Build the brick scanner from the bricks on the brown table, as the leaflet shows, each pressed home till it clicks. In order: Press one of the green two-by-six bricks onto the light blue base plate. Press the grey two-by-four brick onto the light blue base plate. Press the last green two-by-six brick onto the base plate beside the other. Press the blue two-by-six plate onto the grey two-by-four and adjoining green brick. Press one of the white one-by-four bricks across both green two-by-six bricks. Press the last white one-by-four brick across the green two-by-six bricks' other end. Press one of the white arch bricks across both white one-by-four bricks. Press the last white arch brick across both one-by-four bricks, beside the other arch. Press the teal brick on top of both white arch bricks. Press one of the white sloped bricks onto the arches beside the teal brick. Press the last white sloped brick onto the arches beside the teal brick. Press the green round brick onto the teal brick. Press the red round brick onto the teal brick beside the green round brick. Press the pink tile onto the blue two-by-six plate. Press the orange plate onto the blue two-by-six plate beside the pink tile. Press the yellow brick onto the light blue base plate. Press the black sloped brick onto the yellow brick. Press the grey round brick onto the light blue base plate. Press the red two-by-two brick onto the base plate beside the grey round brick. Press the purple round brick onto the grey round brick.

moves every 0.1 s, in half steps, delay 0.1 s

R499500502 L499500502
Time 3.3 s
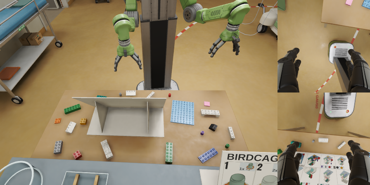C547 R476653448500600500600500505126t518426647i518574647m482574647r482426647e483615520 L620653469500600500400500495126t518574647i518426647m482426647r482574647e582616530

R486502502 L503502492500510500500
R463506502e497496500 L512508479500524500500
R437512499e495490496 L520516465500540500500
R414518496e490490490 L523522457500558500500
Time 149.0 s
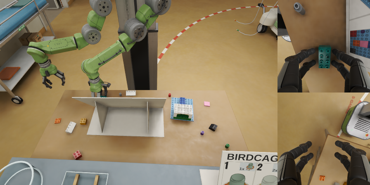C547 R356681450500600500596500528062t519461646i518539647m482539647r482462647e425617484 L428699431500600500476500403043t518529647i518470647m482471647r482529647e492604462

Lt500495500i500505500m500505500r500494500
Lt500495500i500505500m500505500r500494500
Lt500495500i500505500m500505500r500494500
Lt500495500i500505500m500505500r500494500
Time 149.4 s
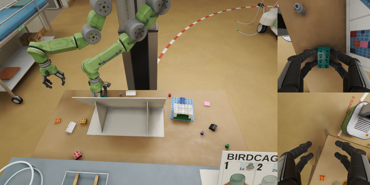C547 R356681450500600500596500528062t519461646i518539647m482539647r482462647e425617484 L428699431500600500476500403031t518523647i518476647m482476647r482522647e492604462

Lt500496499i500506498m500506498r500494498
Lt500488495i500519492m500520492r500481492
L503500502t500479491i500531486m500531486r500470486
Lt500476489i500533484m500534484r500466483
hold
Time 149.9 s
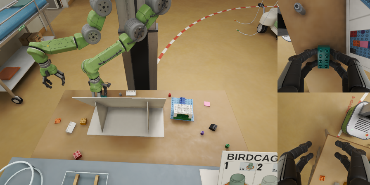C547 R356681450500600500596500528062t519461646i518539647m482539647r482462647e425617484 L428699431500600500476500403026t518520646i518479646m482479646r482520646e492604462

hold
L510480500t500478490
L520460500
L548456497
L579462493
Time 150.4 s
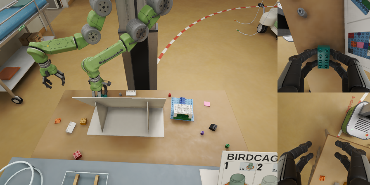C547 R355681450500600500596500528062t519461646i518539647m482539647r482462647e425617484 L430695431500600500476500403025t518520646i518479646m482479646r482520646e495606463

L611470491
L628476489
L635482489
L637484487
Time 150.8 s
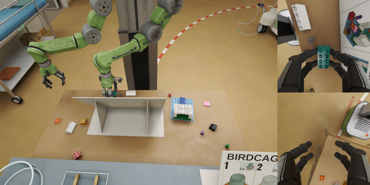C547 R356681450500600500596500528062t519461646i518539647m482539647r482462647e425617484 L450688429499600500476500403025t518520646i518479646m482479646r482520646e515613470

L637486487
L637486487500504497500
L635484486500518497500
L635484486498538499500
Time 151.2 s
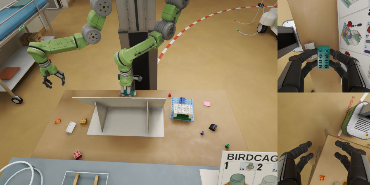C547 R356681450500600500596500528062t519461646i518539647m482539647r482462647e425617484 L478685426499600500475500403025t518520646i518479646m482479646r482520646e534615480

L636484482498562499500
L635484476500578497500
L633484467500586497500
L629484459500588497500
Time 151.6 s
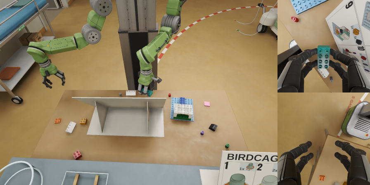C547 R356681450500600500596500528062t519461646i518539647m482539647r482462647e425617484 L505682423499600500440499420025t518520646i518479646m482479646r482520646e542613490

L624482445498590499500
L619482433498588499500
L608484420497586498500
L598486414498582496500
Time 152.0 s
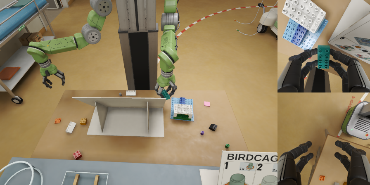C547 R356681450500600500596500528062t519461646i518539647m482539647r482462647e425617484 L530678412498600500405498470025t518520646i518479646m482479646r482520646e539610488

L582492417498564496500
L566498432500542497500
L544510456498522499500
L526518477
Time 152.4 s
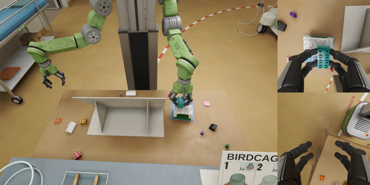C547 R356681450500600500596500528062t519461646i518539647m482539647r482462647e425617484 L547677396499600501401499515025t518520646i518479646m482479646r482520646e540608472

L511514493
L503504500
hold
hold
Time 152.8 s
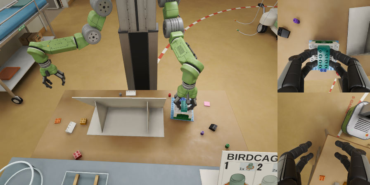C547 R356681450500600500596500528062t519461646i518539647m482539647r482462647e425617484 L551680392500600500402500519025t518520646i518479646m482479646r482520646e541608468

hold
hold
hold
L502498501
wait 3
L500502497
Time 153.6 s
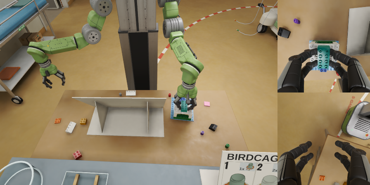C547 R356681450500600500596500528062t519461646i518539647m482539647r482462647e425617484 L551679392500600500402500519025t518520646i518479646m482479646r482520646e541608468

L498504496500498500500
L498504499
L500506503
L502506504
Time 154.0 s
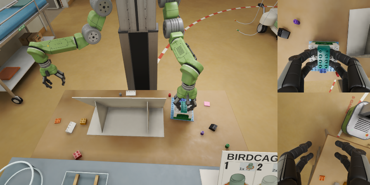C547 R356681450500600500596500528062t519461646i518539647m482539647r482462647e425617484 L550680392500600500402500518025t518520646i518479646m482479646r482520646e541609468

L502506507
L502504507
L502502507
L503500502
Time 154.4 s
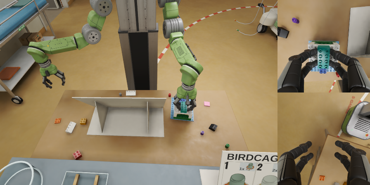C547 R356681450500600500596500528062t519461646i518539647m482539647r482462647e425617484 L550681392500600500402500518025t518520646i518479646m482479646r482520646e541609468

L504500498
L502500497
L498500499
L496500502
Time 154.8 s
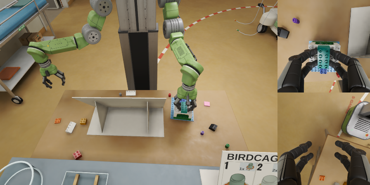C547 R356681450500600500596500528062t519461646i518539647m482539647r482462647e425617484 L551682392500600500402500518025t518520646i518479646m482479646r482520646e541609468

hold
L501500506
L503500505
L503506502
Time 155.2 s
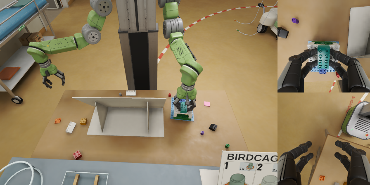C547 R356681450500600500596500528062t519461646i518539647m482539647r482462647e425617484 L550682392500600500402500518025t518520646i518479646m482479646r482520646e541609468

L503512500
L502518501
L502524501
L502530501
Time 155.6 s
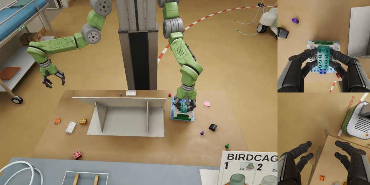C547 R356681451500600500596500528062t519461646i518539647m482539647r482462647e425617484 L551682392500600499402500517025t518520646i518479646m482479646r482520646e541609468

L502532501
L502534501
L502530504
L502516504
